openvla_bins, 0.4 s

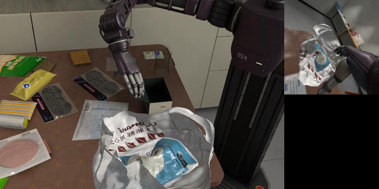R -47 -26 1096, -18 81 55, 66 51 -54, 81, tips 12 -24 96, 18 103 96, 3 103 97, -11 104 94, -23 98 78. Base. Camera 1720, 6 -75 -65

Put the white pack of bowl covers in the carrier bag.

79 111 171 128 157 152 255 128 128 128 128 128 128 128 128 128 128 128 128 128 128 128 128 128 128
